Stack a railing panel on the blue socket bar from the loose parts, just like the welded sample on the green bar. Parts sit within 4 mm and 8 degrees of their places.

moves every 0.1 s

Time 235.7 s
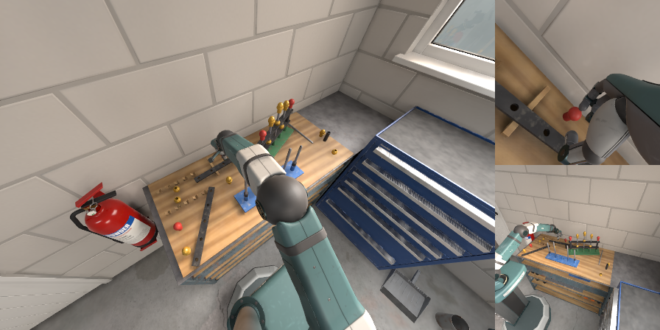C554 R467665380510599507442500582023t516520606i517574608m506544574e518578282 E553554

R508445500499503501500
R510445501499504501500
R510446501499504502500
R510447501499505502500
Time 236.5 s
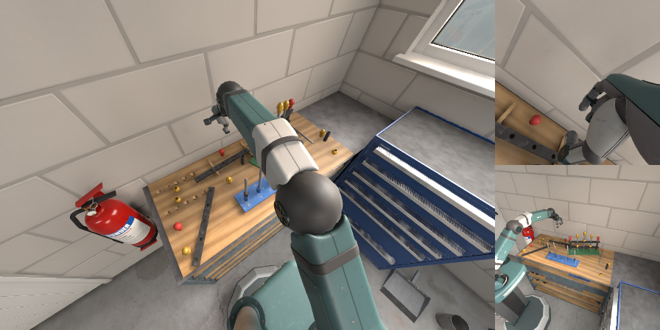C554 R474620381505600504452499588023t516520606i517573608m506544574e524564274 E553554

R505471500499503501500
R504483501
hold
hold
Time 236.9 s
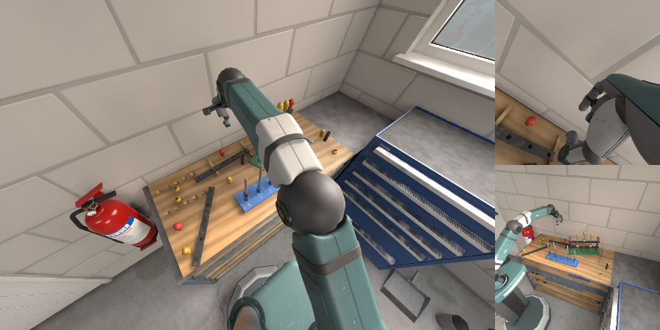C554 R476612381505600503454500589023t516520606i517574608m506544574e525563274 E553554

R500500500
hold
B503500500
B511500501
R501500500 B523500502
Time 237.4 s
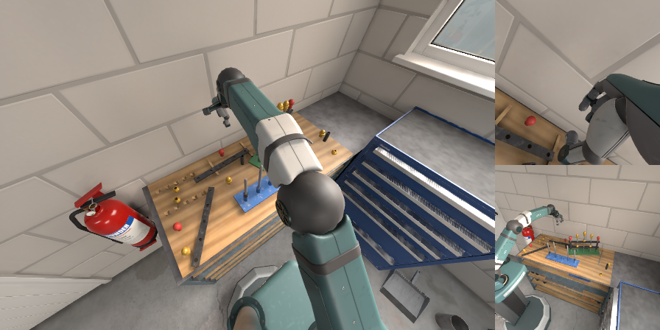C554 R476612381505600503454500589023t516520606i517574608m506544574e526563275 E553554

B535500503
B546500504
B555500505
B562500505
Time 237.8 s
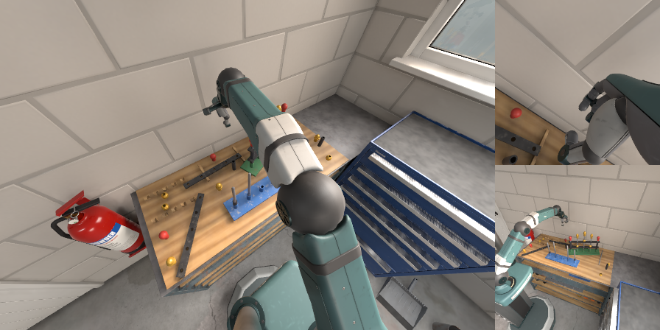C554 R476612381505600503454500589023t516520606i517574608m506544574e526563275 E553554

B565500506
B567500506
B566501506
B563501506
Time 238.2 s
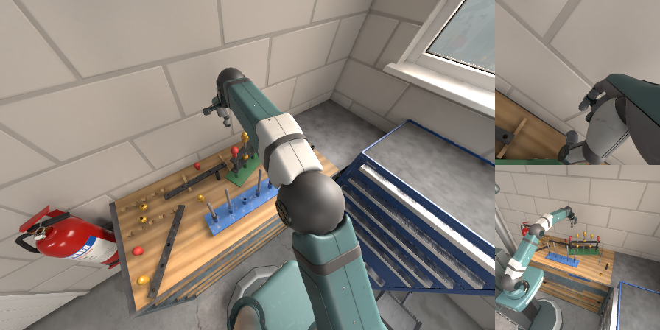C554 R476612381505600503454500589023t516520606i517574608m506544574e528563276 E553554

B557500504
B549500502
B539500503
B528500503
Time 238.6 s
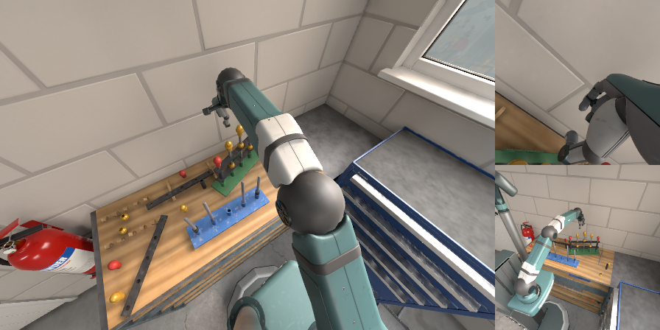C554 R475612381504600503454500589023t516520606i517574608m506544574e525563274 E553554

B515500501
B505500504
B500500514
B499500530
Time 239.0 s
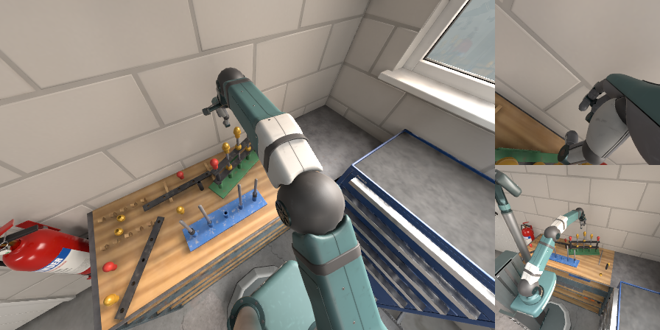C554 R475612381504600503454500589023t516520606i517574608m506544574e525563274 E553554

R499500500 B500500546
R499500499 B500500558
R499500499 B500500567
R499499499 B500500572
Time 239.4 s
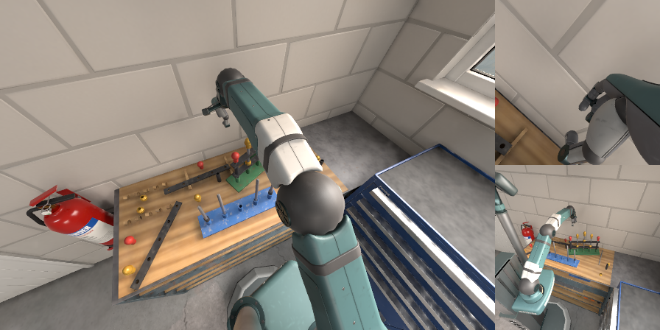C554 R475612381504600503454500589023t516520606i517574608m506544574e523563274 E553554

B500500574
B500500569
B500500562
B500500552
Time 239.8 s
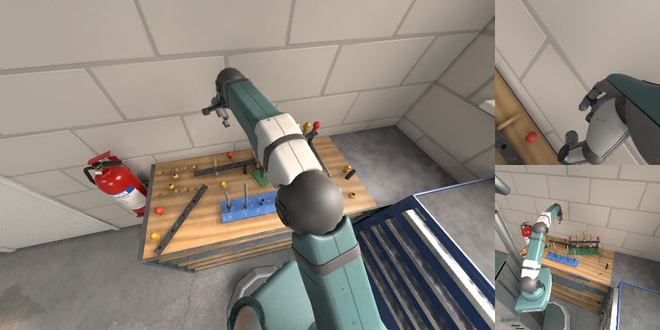C554 R475612381505600503454500589023t516520606i517574608m506544574e525563274 E553554

R501500500 B500500539
R501500500 B500500523
R502500500
hold
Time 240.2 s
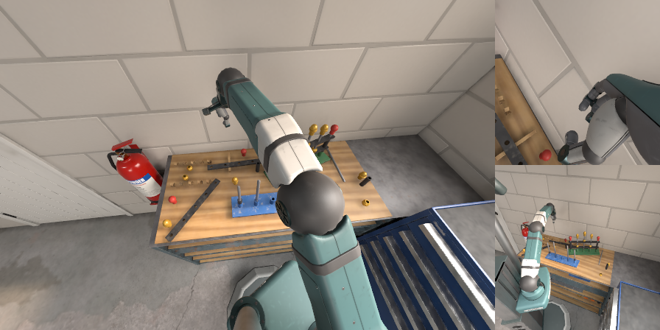C554 R476612381505600503454500589023t516520606i517574608m506544574e525563274 E553554

R501499500
hold
R500500500
hold
hold
